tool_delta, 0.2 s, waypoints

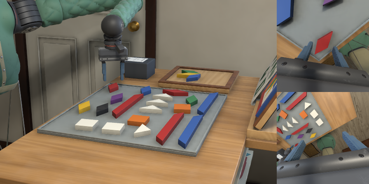R -165 60 1197, 0 100 0, -63 0 -77, 110. L -101 446 1656, 0 100 0, -98 0 -18, 58. Camera 508, 0 29 96, 100 0 0

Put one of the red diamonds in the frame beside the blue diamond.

R500500500500500500500 L500500501500500500500
